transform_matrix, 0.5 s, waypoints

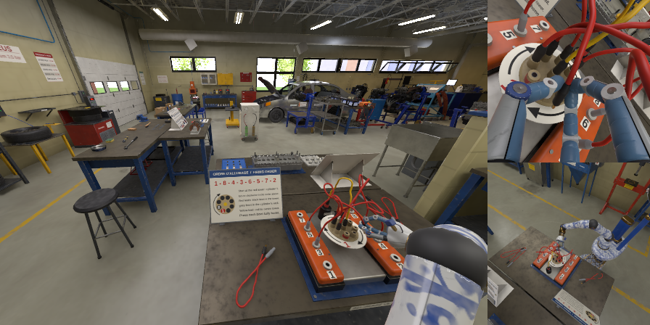R 626 -195 208, 67 62 -41, 71 -70 10, 4, tips 0 -15 146, 7 4 143, -4 6 142. Base. Camera 29 174 752, 86 22 -46, 25 -97 0
matrix: 0.224 0.709 0.668 0.626 0.363 -0.697 0.618 -0.195 0.905 0.104 -0.413 0.208; gripper: 0.004; thumb: 0.000 -0.015 0.146; index: 0.007 0.004 0.143; middle: -0.004 0.006 0.142
base: 0.000 0.000 0.000

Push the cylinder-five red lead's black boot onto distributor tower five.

matrix: 0.153 0.592 0.791 0.668 0.129 -0.806 0.578 -0.196 0.980 0.014 -0.199 0.209; gripper: 0.015; thumb: 0.000 0.010 0.131; index: -0.015 -0.009 0.125; middle: 0.016 -0.010 0.124
